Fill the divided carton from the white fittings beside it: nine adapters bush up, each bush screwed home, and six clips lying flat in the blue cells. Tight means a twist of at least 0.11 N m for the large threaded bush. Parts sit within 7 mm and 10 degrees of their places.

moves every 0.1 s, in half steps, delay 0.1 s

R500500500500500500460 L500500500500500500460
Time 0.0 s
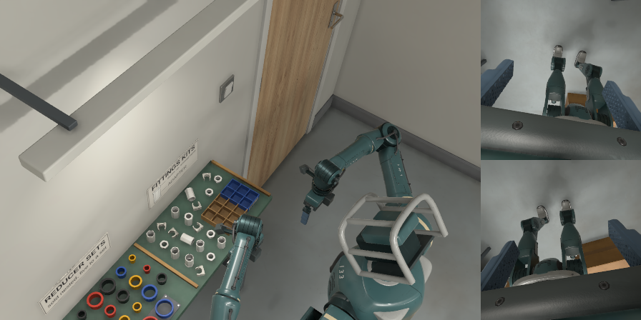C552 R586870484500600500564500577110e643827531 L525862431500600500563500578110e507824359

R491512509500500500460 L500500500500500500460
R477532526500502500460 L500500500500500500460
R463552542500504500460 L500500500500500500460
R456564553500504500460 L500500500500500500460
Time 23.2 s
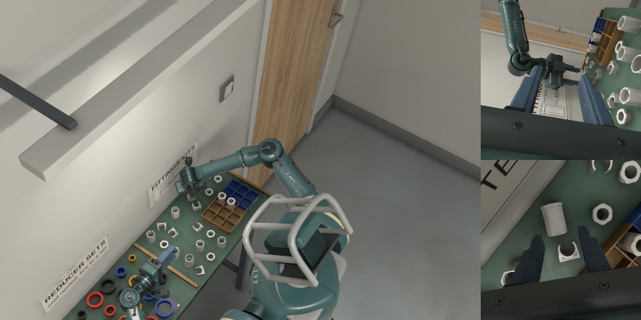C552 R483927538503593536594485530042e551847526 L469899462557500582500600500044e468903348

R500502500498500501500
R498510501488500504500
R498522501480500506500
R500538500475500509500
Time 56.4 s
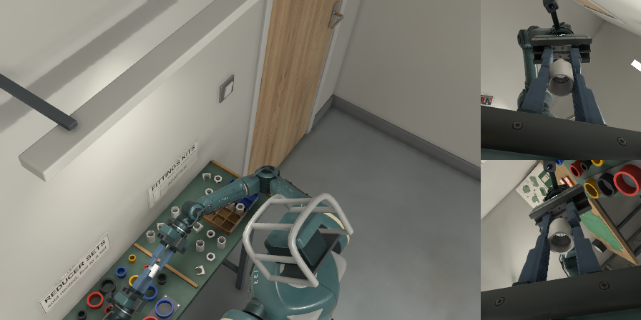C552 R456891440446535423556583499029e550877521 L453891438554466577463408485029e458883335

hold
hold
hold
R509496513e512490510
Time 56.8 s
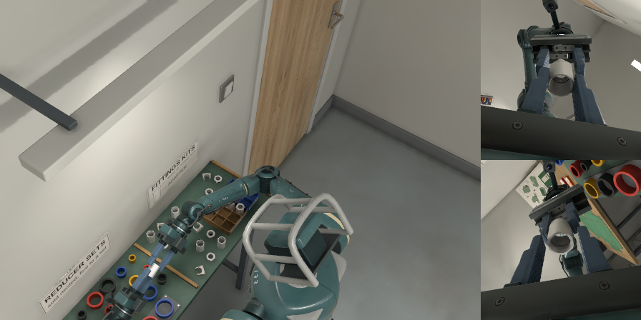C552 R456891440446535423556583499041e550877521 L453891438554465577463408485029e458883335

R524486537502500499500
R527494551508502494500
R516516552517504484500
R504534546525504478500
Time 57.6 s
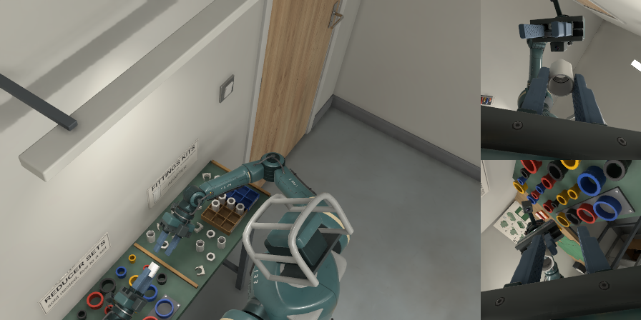C552 R460900459455566439574566517041e552864526 L453891438554466577463408485029e458883335

R496542540529504478500
R497540542528506476500
R498540544528506476500
R500540543528504476500
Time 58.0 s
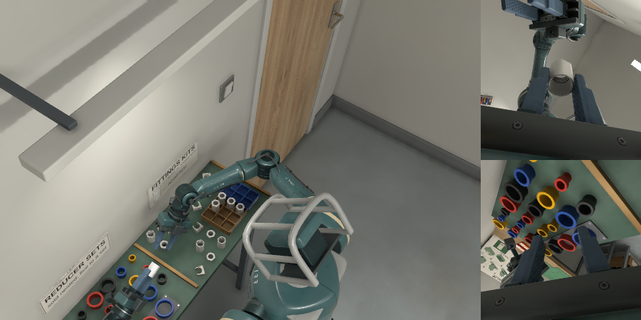C552 R459910468467584457584547526041e546858523 L453891438554466577463408485029e458883335

R499538541528504476500
R497538542529504478500
R499538541529506478500
R500536543528506476500
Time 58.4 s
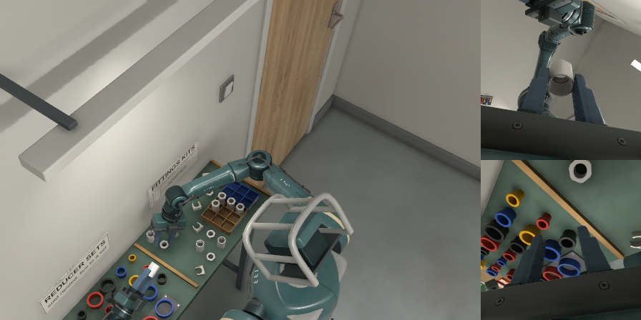C552 R459918477481596478592525531041e538855518 L453891438554466577463408485029e458883335

R500536543528504476500
R500534538527504479500
R500528534524504481500
R501518524516502487500
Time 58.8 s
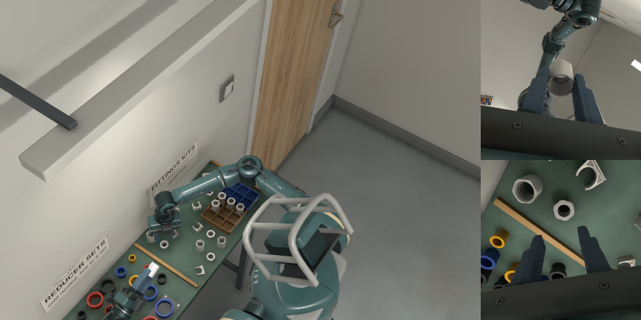C552 R459925486497600497595503530041e530854510 L453891438554466577463408485029e458883335

R501508511
hold
hold
hold
R500514500
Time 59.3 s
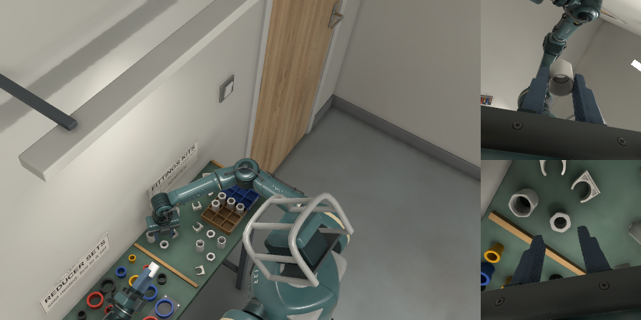C552 R459927487500600500595500530041e529854509 L453891438554466577463408485029e458883335

R500530500
R499544498
R497548499
R497544499
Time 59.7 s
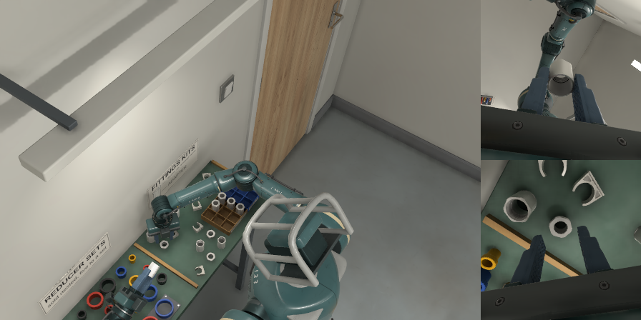C552 R459934487500600500595500531041e529859508 L453891438554466577463408485029e458883335

R500536500
R500522500
R500510500499500498484
hold
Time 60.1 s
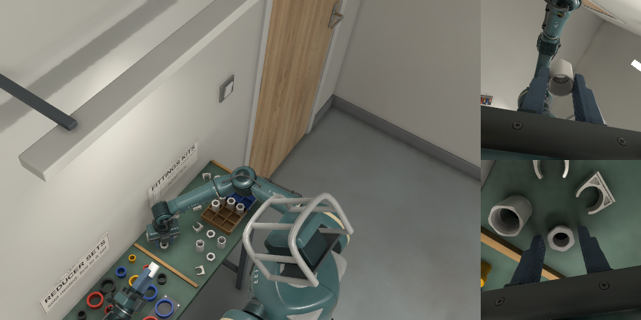C552 R459940487500600500595500530041e528862506 L453891438554466577463408485029e458883335

R500502500500500500500
hold
hold
hold
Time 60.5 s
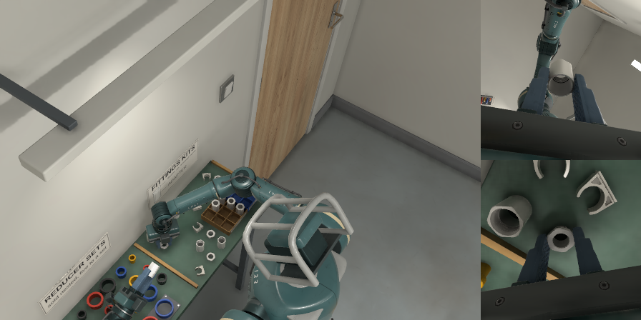C552 R459940487500600500595500531030e528862506 L453891438554466577463408485029e458883335

hold
R500468500
R502434499498500501500
R502412490492500506500e517446527
R501410477483500511500e527452533
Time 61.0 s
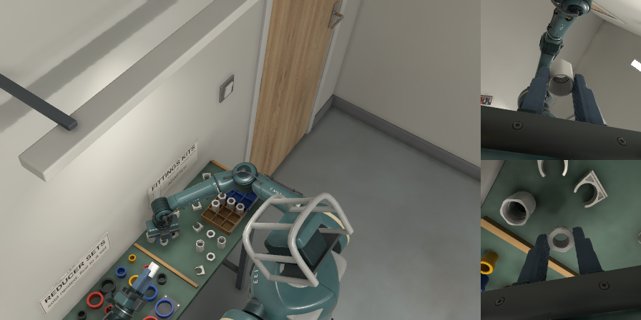C552 R459928486498600497595503530030e530855510 L453891438554465577463408485029e458883335

R503430467476500515500
R504452460472500519500
R502462456468500521500
R502464456467500522500
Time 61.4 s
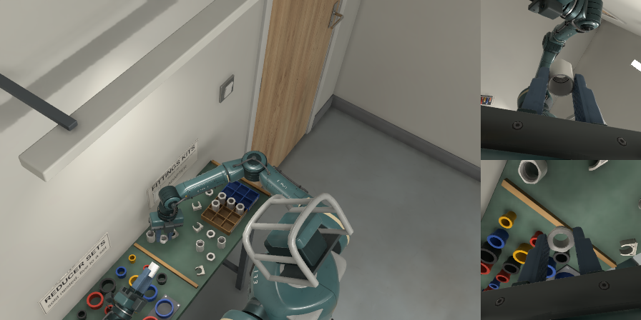C552 R460916478484596478594522528030e538853518 L453891438554466577463408485029e458883335

R502464456467500522500
R504462457468500521500
R504460457468500521500
R503460458469500523500
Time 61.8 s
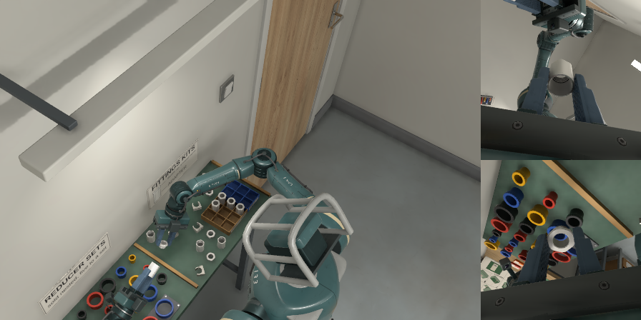C552 R461907468469584455588543520030e546857523 L453891438554466577463408485029e458883335

R503462458469500523500
R503460458468500521500
R505458459468500521500
R505458459467500522500
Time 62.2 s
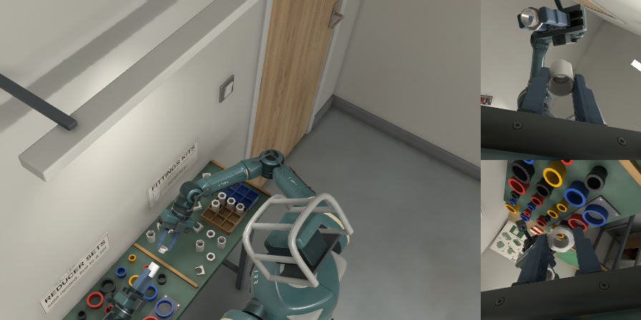C552 R461898459456565438579560507030e553863526 L453891438554466577463408485029e458883335

R504458460467498522500
R504458460469498523500
R505462466475500520500
R504470473479500516500
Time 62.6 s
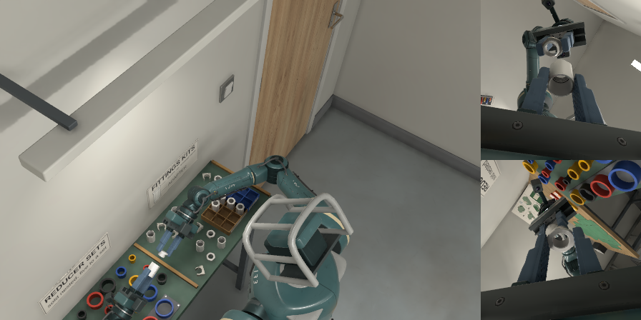C552 R462889451448541425568573492030e558872526 L453891438554466577463408485029e458883335

R503482485486500507500
R501496493495500503500
R499500498
hold
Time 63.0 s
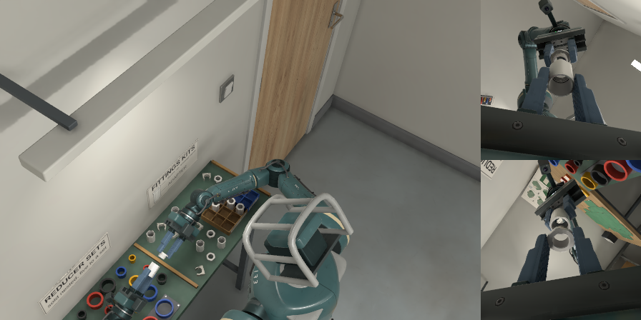C552 R463887449446535423565575488030e559875526 L453891438554466577463408485029e458883335

hold
R494504492
R488508481
R486508478
R485508481
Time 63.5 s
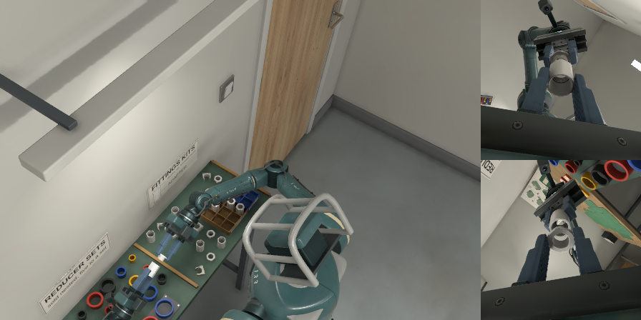C552 R461888446446535423566574488030e556875524 L453891438554465577463408485029e458883335

R487508484
R491506487
R495504491
R497502495498500496500 L501500502501498502500
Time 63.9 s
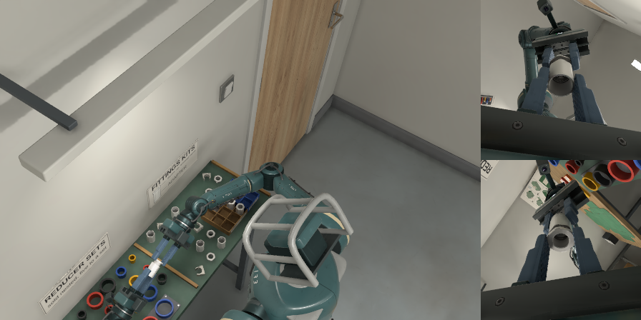C552 R459889443446535423566575488030e553875523 L453891438554466577463408485029e458883335

R498502496490506485500e496490502 L502498504510492515500
R498502496477514469500 L504498503524486533500
R500502496463524447500 L504498503541476555500
R499500498452532430500 L503498505552468572500
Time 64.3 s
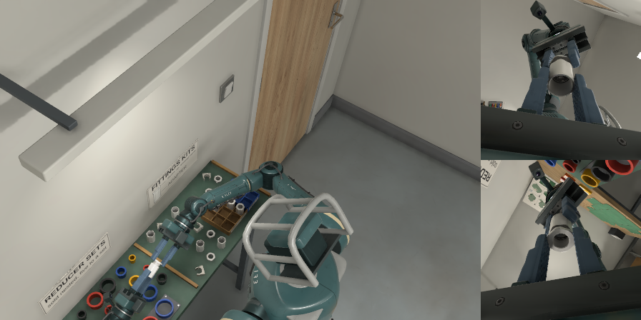C552 R458889443446534423576560474030e553873524 L453892438554466577481406471029e459885335

R499500498445536422500 L503498505558464580500
R500500496445536421500e494468506 L502498504559462582500
R500500496445536421500 L504498503559462582500
R500500496445536421500e491460505 L504498503558462585500
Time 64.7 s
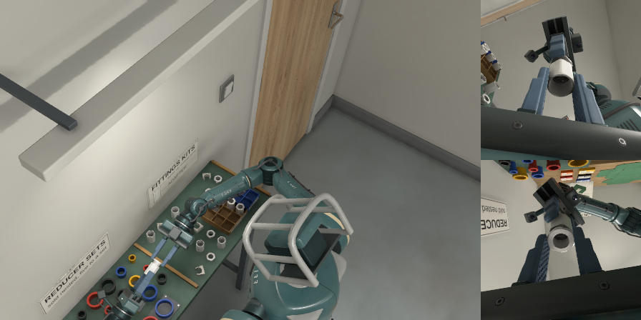C552 R458889443446535423581495441030e552866525 L453891438554465577544434439029e462890335

R500500496443536422500 L502498504558462585500
R500500496442536420500 L502498504557464583500
R500500496444536419500 L502498504559464582500
R500500496445534421500 L502498504559462582500
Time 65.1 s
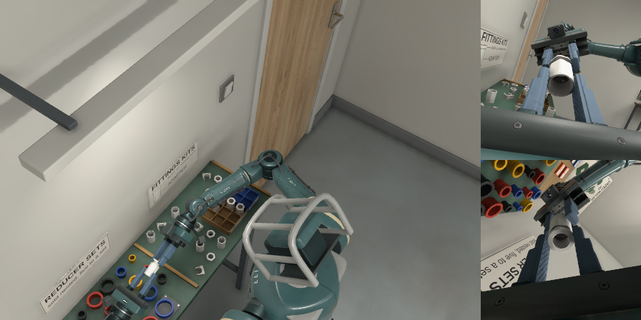C552 R458889443446534423541431441030e551859526 L453891438554466577582503443029e466896336

R500500496445534421500 L502498504560462584500
R500500496444536419500 L502498504558462585500
R500500496444536419500 L502500504558462585500
R500500496444534419500 L504500503560462584500
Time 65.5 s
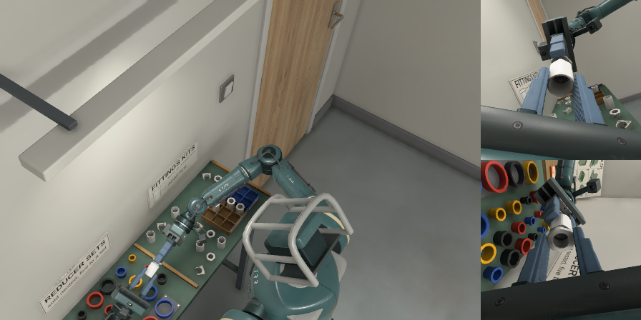C552 R458889443445534423478406474030e549853526 L453891438554466577569570483029e470901338

R500500496445534421500 L504500503559464582500
R500500496445534421500 L502498504557464583500
R500500496444534419500 L502500504558462585500
R500500496444534419500 L503500501558462585500
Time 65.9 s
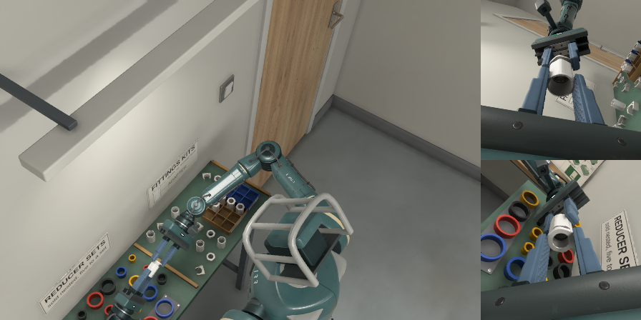C552 R458889443445534423428434522030e548847525 L453891438554465577513594533029e475908341

R500500496444534419500 L503500501557462583500
R500498496445534421500 L502500504557464583500
R499498498445534421500 L502500504557464583500
R501500497444534419500 L502500504557462583500
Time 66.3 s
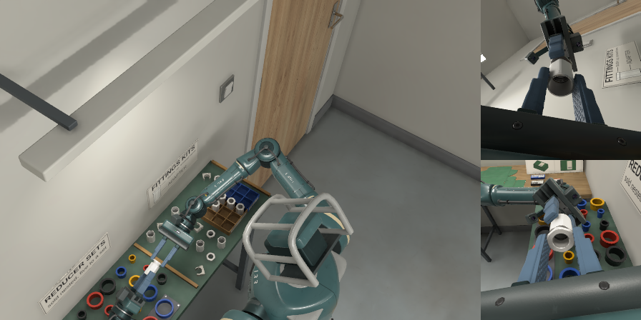C552 R458889443446534423419500558030e546841523 L453891438554466577449559562029e480913346

R500500496444534419500 L502502504560462584500
R498498496445536421500 L499502503560462584500
R498498496445536421500 L499500503558462585500
R498498496444536419500 L500500504557462583500
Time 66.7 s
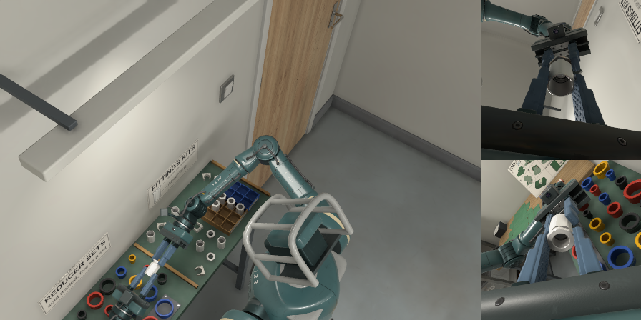C552 R458890443446535423456566561030e544835521 L453891438554465577416488553029e485917353

R499498498442534420500 L500502504557462583500
R500498496443534422500 L502502504557462583500
R500498496445534421500 L501502502558462585500
R500498496446534424500 L499502503556464581500
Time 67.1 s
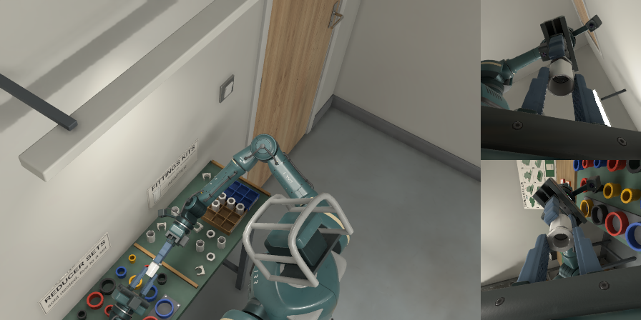C552 R458890443446535423519594529030e542828517 L453891438554465577435424511029e489920359

R498498496457528439500 L499502503544472565500
R499496498469518458500 L500502504531480545500
R501496497483508477500 L500502504515488524500
R500496496 L501502502
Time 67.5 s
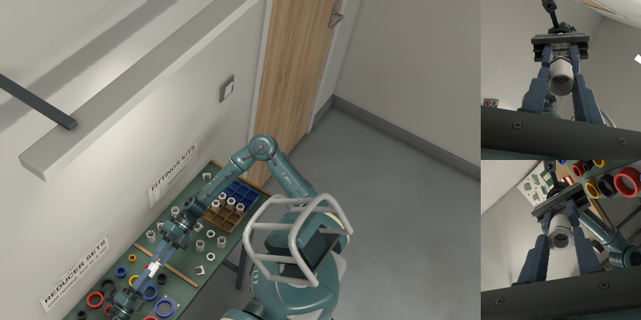C552 R458890443446535423557582497030e540825514 L453891438554464576473407476029e491921363

R500496496497500499500
hold
R500496496498500501512
hold
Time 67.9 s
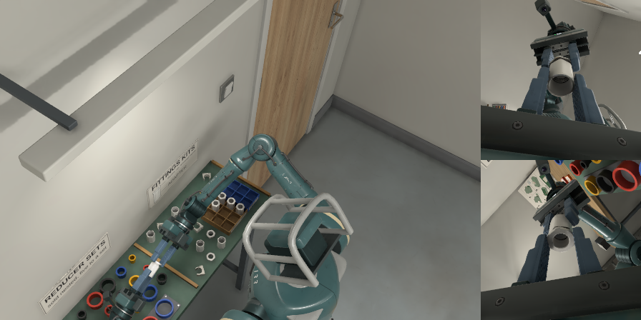C552 R458890443446535423559581496031e540825514 L453891438554465577474407475029e491921363

R500500500
hold
R501500502501498502510 L500500500498502496500
R500500500510494515500 L500500500483510477500
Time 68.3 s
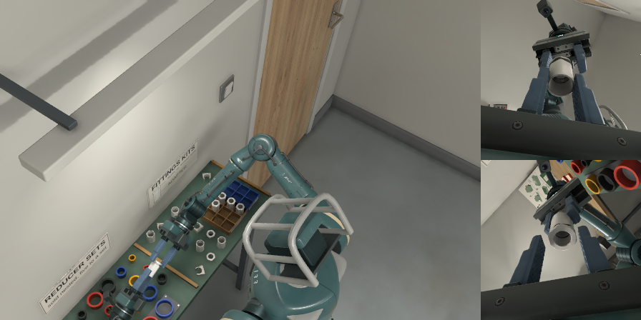C552 R458890442446534423558581496046e540825514 L453891438554466577474406476029e491921363

R500502500523486531500e503506505 L500500500466520452500
R501502502537476553500 L500500500453530432500
R499500503548468570500 L500500500445534421500e489494479
R499502503554466576500 L500500500443536417500
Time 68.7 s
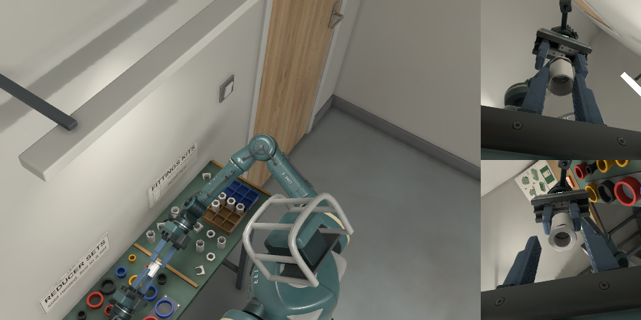C552 R458890442447534423530593521052e541829517 L453891438554466577438422509029e488920358

R501502502555466579500 L502500499442536415500
R501502502555466579500 L500500500442536415500
R501502502555466578500 L500498500440538416500
R501502502555466578500 L500498500440538416500
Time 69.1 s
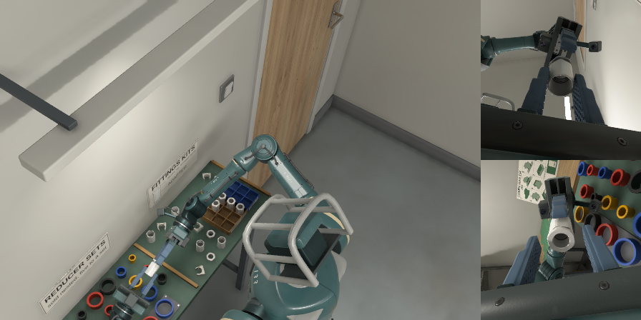C552 R458890443446535423466575557052e544836521 L453891438554466577416486552029e484917352

R501502502555464578500 L499500498440536416500
R501500502555466578500 L501500497442536415500
R500500500555466578500 L502500499442538415500
R500502500555464578500 L500500500440538416500
